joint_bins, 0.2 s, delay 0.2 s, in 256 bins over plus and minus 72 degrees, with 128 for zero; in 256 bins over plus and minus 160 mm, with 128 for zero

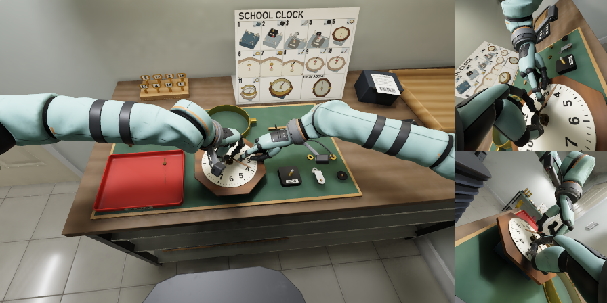R joints 54 65 -57 108 126 -49 -41, 445 -123 58, 2 27 -96, 8 96 27, 0, tips 28 66 79, 24 92 102, 5 33 54. L joints 88 40 -81 114 70 -66 72, 440 -43 91, 1 0 -100, -65 76 -1, 1, tips 16 -28 91, 19 -47 93, 6 -37 53. Torso joints 227. Base. Head -5 46. Camera 147 -7 521, 58 -6 -81, -8 -100 1

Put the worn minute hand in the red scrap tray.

128 128 128 128 128 128 128 0 128 128 128 128 128 128 128 128 128 128 128 128 128 128 128 128 0 128 127 128 128 128 128 128 128 127 128 128 128 128 128 128
